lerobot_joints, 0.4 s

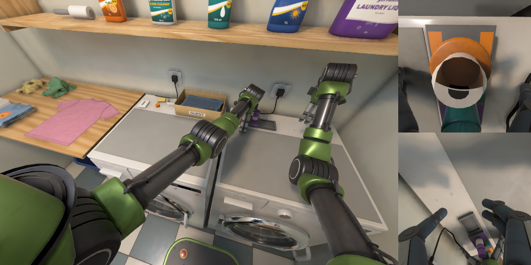R joints 7 59 75 -10 -94 -169, 756 -325 140, 0 0 -100, -92 38 0, 64, tips 0 -41 145, 12 40 146, -12 39 146. L joints -23 70 27 -14 -58 -158, 802 -67 2, 1 0 -100, 100 -8 1, 126, tips 0 102 128, 12 -102 129, -12 -102 129. Torso joints 427. Base. Camera 107 21 584, 66 19 -73, 27 -96 0
{"right_j1.pos": 7.1, "right_j2.pos": 58.6, "right_j3.pos": 74.6, "right_j4.pos": -10.1, "right_j5.pos": -94.1, "right_j6.pos": -168.9, "right_grip.pos": 50, "right_thumb_x.pos": 0.0, "right_thumb_y.pos": -41.2, "right_thumb_z.pos": 145.2, "right_index_x.pos": 11.5, "right_index_y.pos": 39.7, "right_index_z.pos": 146.4, "right_middle_x.pos": -11.5, "right_middle_y.pos": 39.2, "right_middle_z.pos": 146.1, "left_j1.pos": -23.4, "left_j2.pos": 69.7, "left_j3.pos": 26.5, "left_j4.pos": -14.2, "left_j5.pos": -58.3, "left_j6.pos": -157.8, "left_grip.pos": 100, "left_thumb_x.pos": 0.0, "left_thumb_y.pos": 101.8, "left_thumb_z.pos": 127.6, "left_index_x.pos": 11.5, "left_index_y.pos": -101.7, "left_index_z.pos": 128.9, "left_middle_x.pos": -11.5, "left_middle_y.pos": -102.4, "left_middle_z.pos": 128.7, "t1.pos": 427.0, "forward.pos": 0.0, "left.pos": 0.0, "turn_left.pos": 0.0}

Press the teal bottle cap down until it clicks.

{"right_j1.pos": 7.1, "right_j2.pos": 58.7, "right_j3.pos": 74.5, "right_j4.pos": -10.0, "right_j5.pos": -94.1, "right_j6.pos": -168.9, "right_grip.pos": 51, "right_thumb_x.pos": 0.0, "right_thumb_y.pos": -41.5, "right_thumb_z.pos": 145.2, "right_index_x.pos": 11.5, "right_index_y.pos": 39.5, "right_index_z.pos": 146.5, "right_middle_x.pos": -11.5, "right_middle_y.pos": 39.6, "right_middle_z.pos": 146.1, "left_j1.pos": -23.5, "left_j2.pos": 67.7, "left_j3.pos": 30.0, "left_j4.pos": -14.0, "left_j5.pos": -60.6, "left_j6.pos": -158.4, "left_grip.pos": 100, "left_thumb_x.pos": 0.0, "left_thumb_y.pos": 103.2, "left_thumb_z.pos": 126.3, "left_index_x.pos": 11.5, "left_index_y.pos": -102.2, "left_index_z.pos": 128.5, "left_middle_x.pos": -11.5, "left_middle_y.pos": -102.7, "left_middle_z.pos": 128.4, "t1.pos": 426.2, "forward.pos": 0.0, "left.pos": 0.1, "turn_left.pos": 0.0}
